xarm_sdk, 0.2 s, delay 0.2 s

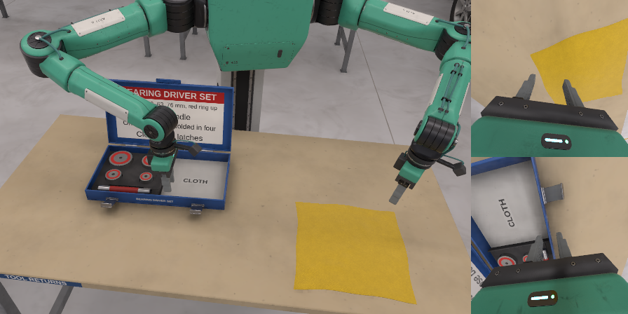R 459 -323 100, 1 3 -100, 96 -27 0, 29. L 629 292 134, -6 -9 -99, 66 -75 2, 58. Base. Camera 1269 -310 876, -75 16 -65, 19 98 3
right.set_servo_cartesian([459.1, -323.2, 99.9, 179.9, -1.7, 74.3])
right.set_gripper_position(225)
left.set_servo_cartesian([628.6, 292.4, 133.8, 178.6, 5.9, 41.5])
left.set_gripper_position(449)
base.move(0.0, 0.0, 0.0)

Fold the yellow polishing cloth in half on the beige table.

right.set_servo_cartesian([508.3, -231.7, 92.9, 179.9, -3.4, 73.6])
right.set_gripper_position(256)
left.set_servo_cartesian([710.1, 282.9, 71.9, 179.6, 7.4, 67.0])
left.set_gripper_position(358)
base.move(0.0, 0.1, 0.0)
